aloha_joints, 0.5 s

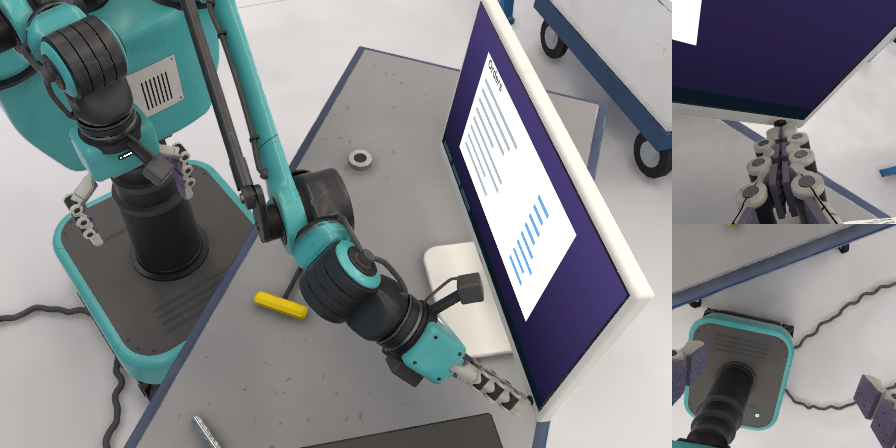R joints -6 21 144 0 90 6, 446 -133 121, 0 0 -100, 0 -100 0, 116. L joints -16 79 118 -48 59 110, 909 88 78, 67 47 -58, 74 -35 57, 0. Torso joints 154. Camera 1028 -260 789, -49 38 -78, 61 80 0
[-0.288, 1.374, 2.059, -0.837, 1.035, 1.919, 0.00, -0.110, 0.359, 2.519, -0.001, 1.569, 0.110, 1.00, 0.154]

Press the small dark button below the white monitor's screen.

[-0.283, 1.382, 2.057, -0.834, 1.031, 1.915, 0.00, -0.110, 0.361, 2.519, -0.001, 1.569, 0.111, 1.00, 0.154]
